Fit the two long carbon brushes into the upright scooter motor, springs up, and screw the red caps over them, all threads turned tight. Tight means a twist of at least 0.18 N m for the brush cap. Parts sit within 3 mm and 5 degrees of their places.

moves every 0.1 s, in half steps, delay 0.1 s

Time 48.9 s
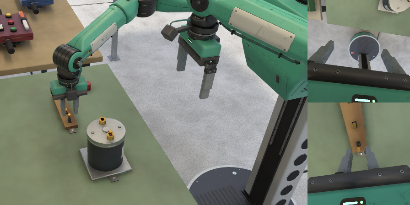C536 R450720517501600500591499541030e505638587 L536631451500600499460501592110e618588408

hold
hold
hold
R502498500500500500470
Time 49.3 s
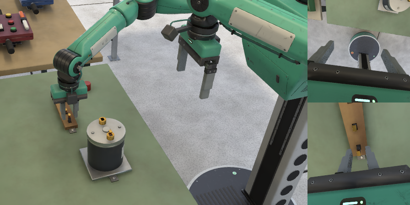C536 R450721517500600500591500542030e505638588 L536631451500600499460501592110e618588408

hold
hold
hold
R503494503
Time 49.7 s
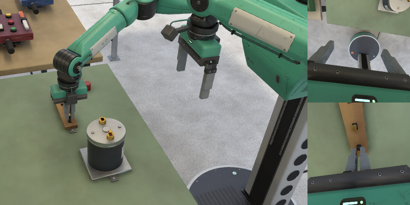C536 R450721517500600500591500542007e505638587 L536631451500600499460501592110e618588408

R504476501
R507456498
R520434484e499462496
R533420473e501454488
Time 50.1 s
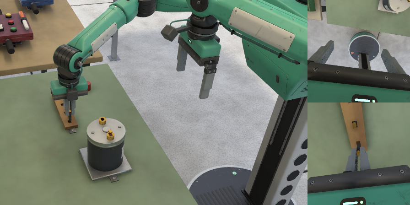C536 R451713515500600500591500542007e504633588 L536631451500600499460501592110e618588408

R547418458e505452481
R556426446
R562430439
R565436437500502500500
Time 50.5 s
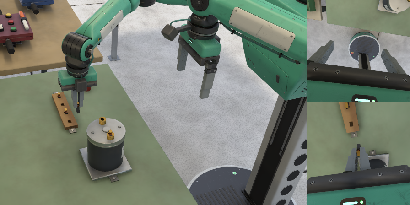C536 R462697504500600500591500542007e505623585 L536631451500600499460501592110e618588408

R564438439
R565438437
R562442441
R558454446
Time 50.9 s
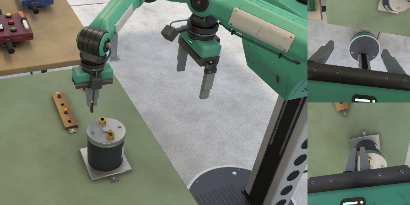C536 R476684489500600500591500541007e508616577 L536631451500600499460501592110e618588408

R545478459
R529500474
R513508491
R504502499
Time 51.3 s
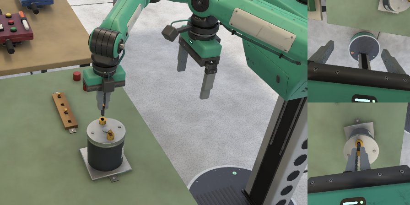C536 R481683484500600500591500541007e510615572 L536631451500600499460501592110e617588408

hold
hold
R501498502
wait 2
R500502502
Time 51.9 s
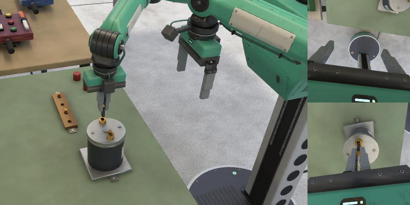C536 R481683484500600500591500541007e510615572 L536631451500600499460501592110e618588408

R500506502500498500500
R501510502
R501510504
R501510504
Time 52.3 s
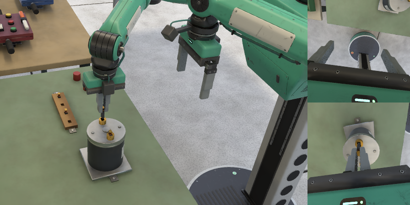C536 R481685484500600500591500542007e510617572 L536631451500600499460501592110e618588408

R501508504
R501508502
R501510502
R501510502
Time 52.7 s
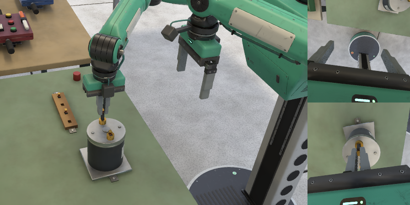C536 R481687484500600500591500542007e510618571 L536631451500600499460501592110e618588408

R501510502
R501510502
R501510502
R501510502
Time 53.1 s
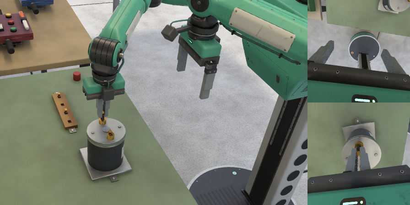C536 R481690484500600500591500542007e510619571 L536631451500600499460501592110e618588408

R501510502
R501510502
R501508502
hold
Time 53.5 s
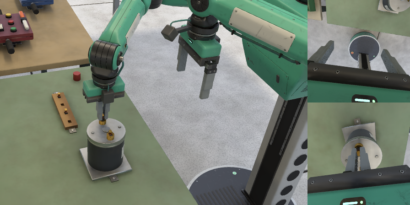C536 R481692484500600500591500542007e510620571 L536631451500600499460501592110e618588408

hold
hold
R501500502498500500540
R501500502498502500540
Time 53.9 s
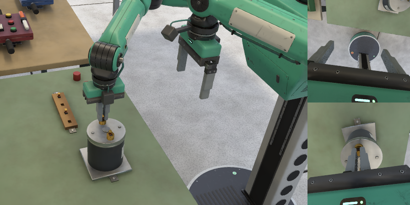C536 R481693484500600500591500542021e509621571 L536631451500600499460501592110e618588408

R501498502500502500540
R501494504500500500523
R500476508
R495458519500498500500
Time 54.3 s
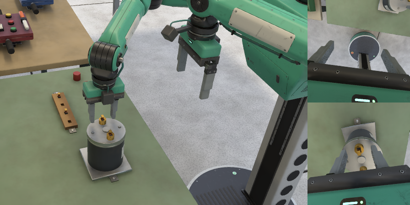C536 R480690485500600500591500541055e509620572 L536631451500600499460501592110e618588408

R486456548500492500500
R477470579500486500500
R468496599500480500500e481492580
R464514605500474500500
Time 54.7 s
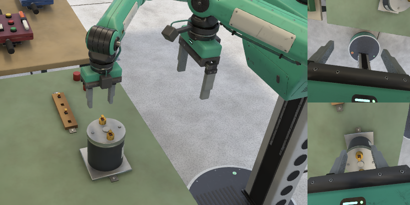C536 R476685498500600500587500550055e506616585 L536631451500600499460501592110e618588408

R464526605500468498500
R466528605500466498500
R467528601500464498500
R468526599502462500500
